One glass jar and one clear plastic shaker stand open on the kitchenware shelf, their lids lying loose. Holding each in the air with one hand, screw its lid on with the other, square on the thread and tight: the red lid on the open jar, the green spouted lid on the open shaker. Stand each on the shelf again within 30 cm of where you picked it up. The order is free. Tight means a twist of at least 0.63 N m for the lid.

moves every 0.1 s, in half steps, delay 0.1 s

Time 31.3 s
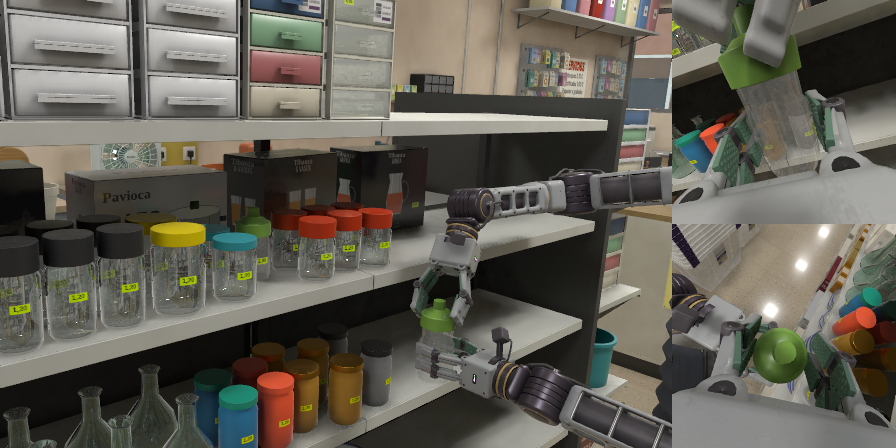C513 R551599526468579447415500553066e648555621 L552620527432500573573500568064e670621421

R502508499
hold
hold
hold
R504508498
R504518498500500500517
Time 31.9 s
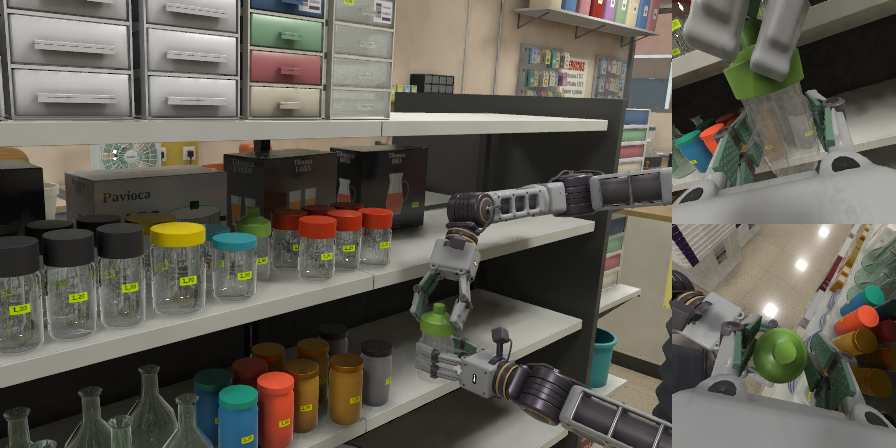C513 R551601526467579448415500553066e648556621 L552620527432500573573500568064e670621421

R502514499
R502504499
hold
R503498497502500499500
R504500498512500493500
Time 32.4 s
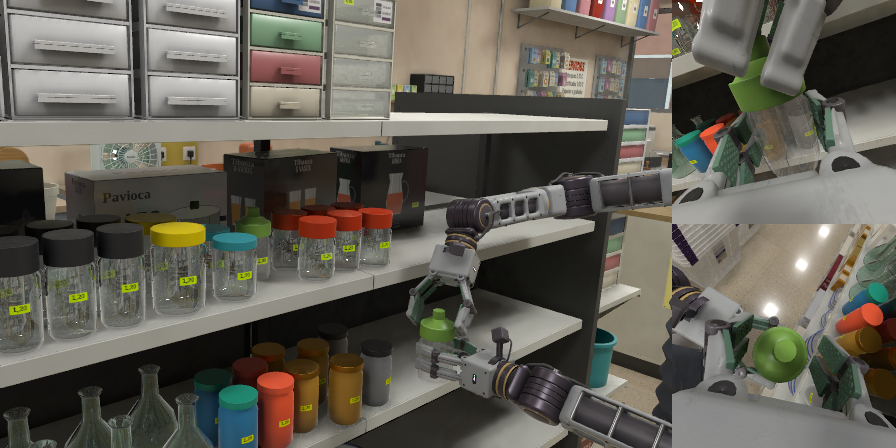C513 R551604526468579448415500553084e648557620 L552620527432500573573500568064e670621421

R504502500524500485500
R504502500529500481500
R503502501531500480500
R503502501531500482500
R503500501531500482500
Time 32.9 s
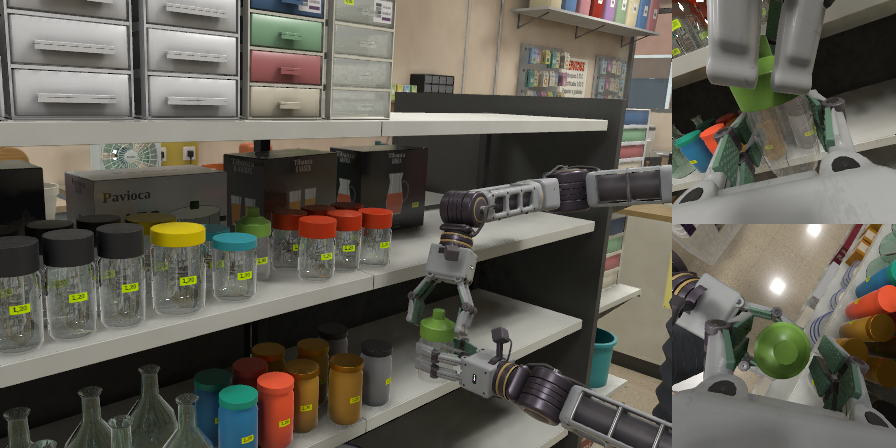C513 R552605527480592467415500553084e638550611 L552620527432500573573500568064e670621421

R505502502530500483500
R505502502530500483500
R505502502531500480500
R505500502530494483500
R503498501518464492500
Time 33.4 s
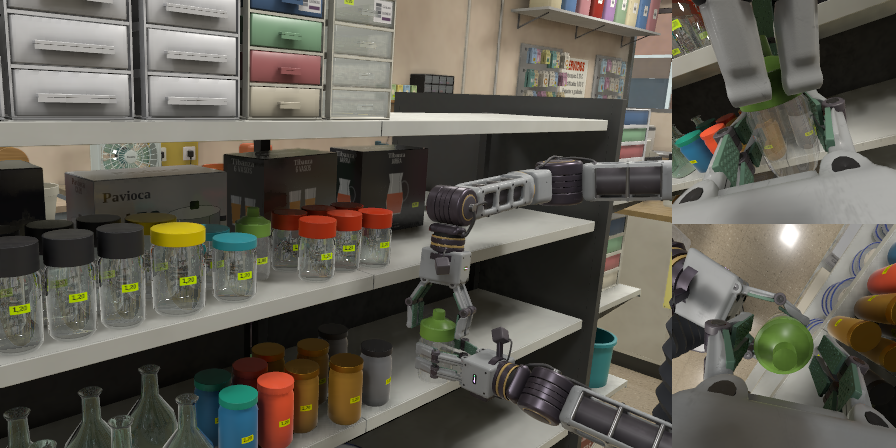C513 R552607527497600495415500553084e629544596 L552620527432500573573500568064e671621421

R502496499506434498500
R503498501500420500500
R504498500499418503500
R504498500499418503500
R503496501500418500500
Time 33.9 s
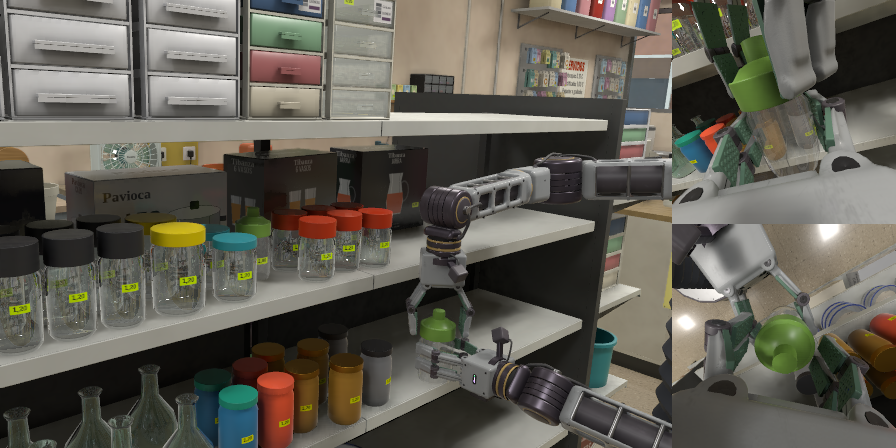C513 R552607527500600500400500491084e628543594 L552620527432500573573500568064e670621421

R502496499500418500500
R502498499498418501500
R504498498498418501500
R503496501500418500500
R503496501501418502500
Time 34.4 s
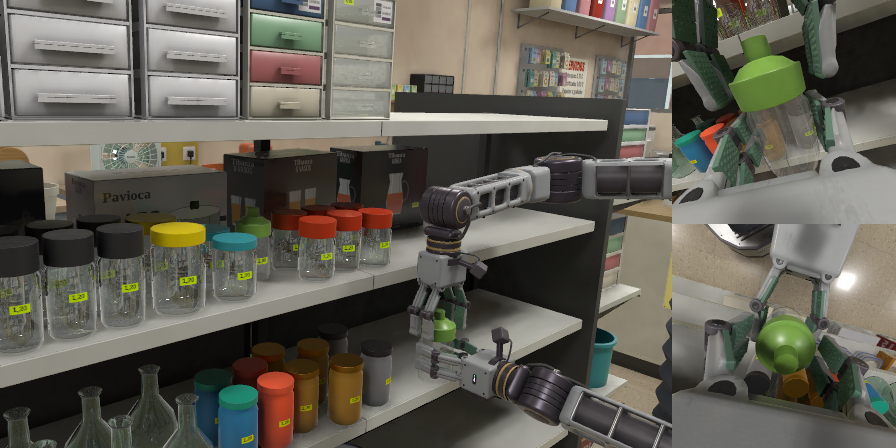C513 R552607527500600500436500423084e628543594 L552620527432500573573500568064e670621421

R502498499501418502500
R502496499500436500500
R502496499500470500500
hold
hold
